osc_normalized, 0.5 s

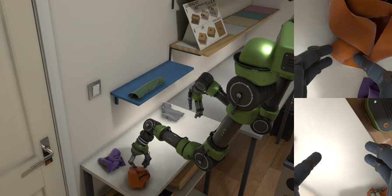R 500 -180 204, -1 -1 -100, -87 50 0, 70, tips 0 -44 145, 12 43 146, -12 43 147. L 566 215 31, 0 0 -100, 40 91 0, 33, tips 0 26 146, 12 -25 146, -12 -25 147. Camera -189 1071 1093, 55 -67 -50, -76 -64 1

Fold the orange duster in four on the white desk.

[0.000, 0.000, 0.000, 0.000, 0.000, 0.000, -0.12, 0.000, 0.000, 0.000, 0.000, 0.000, 0.000, 0.000, 0.000, 0.000, 0.000, 0.000, -0.063, 0.000, 0.000, 0.000, 0.47, 0.000, 0.000, 0.000, 0.000, 0.000, 0.000, 0.000, 0.000, 0.000]
